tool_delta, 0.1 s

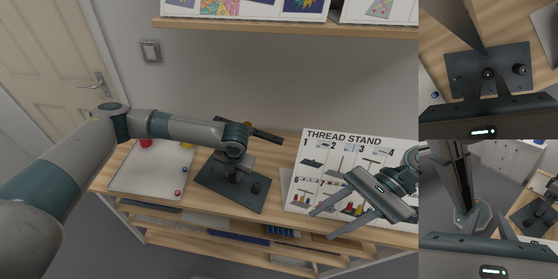R 295 481 166, -72 64 -28, -36 0 93, 49. L 92 582 380, 10 98 19, 87 1 -49, 32. Base. Head 6 45. Camera 627, 0 71 70, 100 0 0

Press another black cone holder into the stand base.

R500500500 L501501499500500500516 B500500500
